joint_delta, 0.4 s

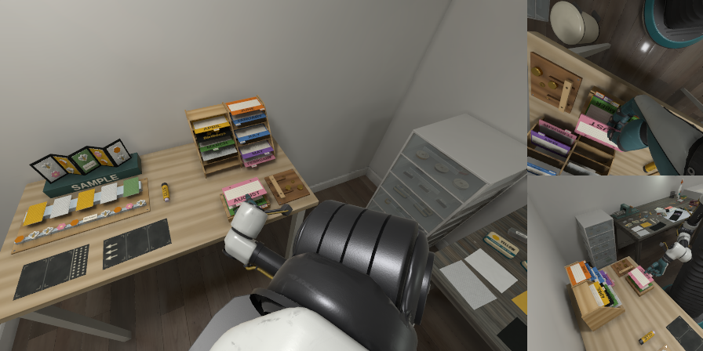R joints -21 12 120 -19 -72 -129, 340 -405 88, 72 -66 -22, -16 15 -97, 0, tips 15 40 124, 24 52 125, 6 53 124, -10 42 56, -22 42 51. Torso joints 459. Base. Head -55 48. Camera 35 -68 710, 39 -55 -74, -82 -58 0

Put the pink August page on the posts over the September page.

R516514489550461489500t502512496i498495498m500496498r500500500l500500500 B500500500
